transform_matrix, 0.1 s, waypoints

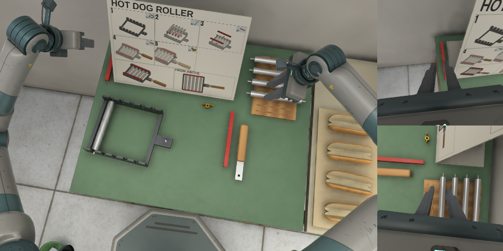R 650 -287 943, 8 31 -95, 99 -13 4, 33. L 706 300 1015, 47 -16 -87, -2 -99 17, 23. Base. Camera 208 -88 1911, 29 4 -96, 13 -99 -1
right matrix: 0.109 0.991 0.079 0.650 0.943 -0.128 0.307 -0.287 0.315 0.042 -0.948 0.943; gripper: 0.033
left matrix: 0.883 -0.023 0.470 0.706 0.059 -0.985 -0.159 0.300 0.466 0.168 -0.868 1.015; gripper: 0.023
base: 0.000 0.000 0.000

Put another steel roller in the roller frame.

right matrix: 0.023 0.998 0.058 0.661 0.949 -0.040 0.312 -0.326 0.313 0.048 -0.948 0.935
left matrix: 0.883 -0.024 0.469 0.706 0.058 -0.985 -0.161 0.300 0.466 0.169 -0.868 1.014
base: -0.001 0.000 0.000
